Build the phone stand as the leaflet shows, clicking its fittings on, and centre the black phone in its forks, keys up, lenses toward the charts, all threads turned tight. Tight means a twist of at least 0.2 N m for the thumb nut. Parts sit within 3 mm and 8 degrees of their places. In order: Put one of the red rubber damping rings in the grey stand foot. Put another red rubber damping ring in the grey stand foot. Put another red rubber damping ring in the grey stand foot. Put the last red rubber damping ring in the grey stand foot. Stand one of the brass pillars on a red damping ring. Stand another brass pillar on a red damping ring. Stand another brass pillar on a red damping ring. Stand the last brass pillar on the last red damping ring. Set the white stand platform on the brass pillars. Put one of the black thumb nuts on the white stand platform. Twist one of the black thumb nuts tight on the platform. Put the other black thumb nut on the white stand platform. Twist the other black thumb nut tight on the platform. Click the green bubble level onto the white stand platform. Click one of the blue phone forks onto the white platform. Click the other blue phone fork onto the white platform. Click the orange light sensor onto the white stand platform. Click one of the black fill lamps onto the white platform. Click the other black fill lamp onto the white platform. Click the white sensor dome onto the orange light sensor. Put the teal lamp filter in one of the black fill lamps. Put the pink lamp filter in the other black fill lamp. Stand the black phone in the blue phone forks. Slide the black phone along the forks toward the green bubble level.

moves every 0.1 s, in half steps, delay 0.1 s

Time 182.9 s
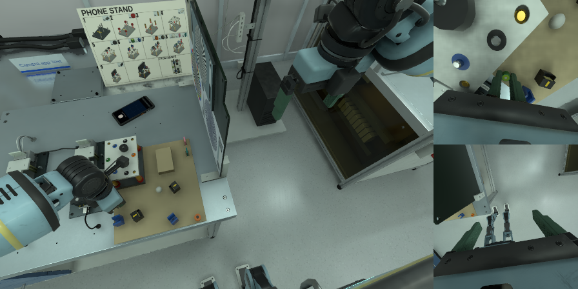C560 R547584321500600499596500529110e616563319 L430666294500600500569500428017e395580233

L499498498
L500484500
L500464500
L500426500
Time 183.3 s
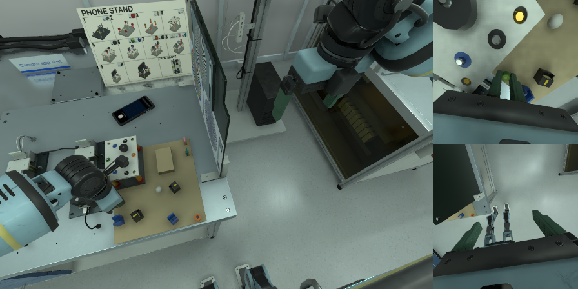C560 R547584322500600499596500529110e616563319 L430662293500600500569500428017e394578232

L500398500
L499404502500500500500
L497432513e501470502
L487464547e513480532
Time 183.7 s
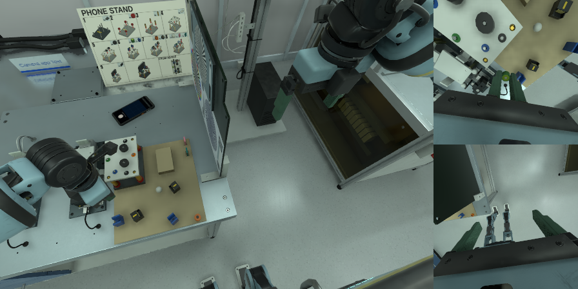C560 R548584321500600499596500529110e616563319 L430643294500600501570501428017e393571229

L476488581e524492558
L469500603498500501500
L470502605
L479500578
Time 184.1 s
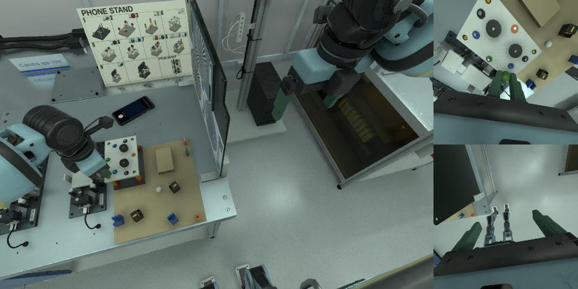C560 R547584322500600499596500529110e616563319 L424642314500600499570499428017e399571244

L488500542
L494500516
hold
hold
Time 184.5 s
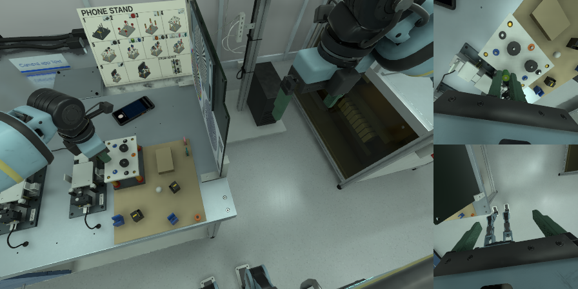C560 R547584321500600500596500529110e616563319 L423642320500600499570500428017e402572248

hold
L500502500
L500504500
L500510500
L500516500
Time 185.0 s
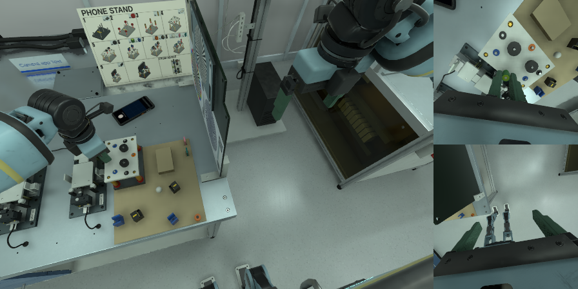C560 R548584321500600499596500529110e616563319 L423643320500600499570500428017e402572248

L500518500
L500516500
L500512500
L500512500
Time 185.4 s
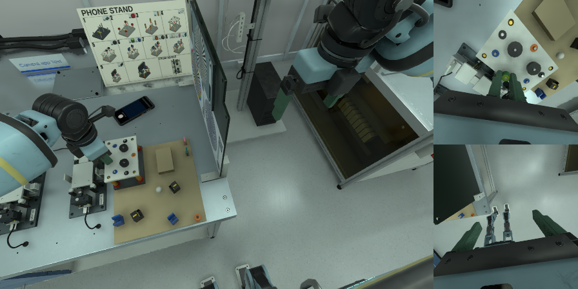C560 R548583321500600500596500529110e616563319 L423645320499600500570500428017e402573248

hold
hold
L500508500
L500504500
L500502500
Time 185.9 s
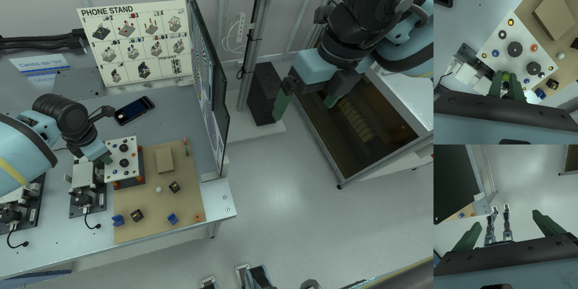C560 R548584321500600499596500529110e616563319 L423645320499600499570500428017e402573248

hold
hold
L500502500500498500515
L500502500500498500507
hold
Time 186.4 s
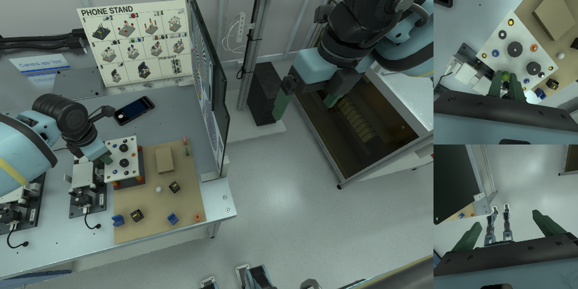C560 R548584321500600499596500529110e616563319 L423646320499600499570500429026e402574248

hold
L500496500
L500482500e500486500
L501468498500502500508e497478497
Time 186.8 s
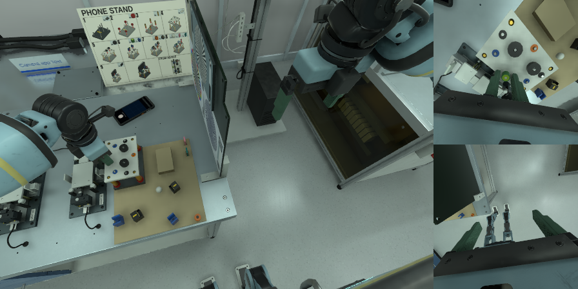C560 R547584321500600499596500529110e616563319 L423644320499600499570500429024e402572248

L507464478500506500500
L513474449500512500500
L521482416500520500500
L529496389499528498500
